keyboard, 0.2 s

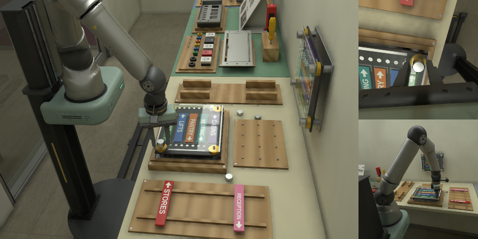R -109 708 863, 0 100 0, -100 0 -9, 34. Base. Camera 786, -4 59 81, 100 7 0

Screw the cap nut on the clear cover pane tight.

> f1 q22
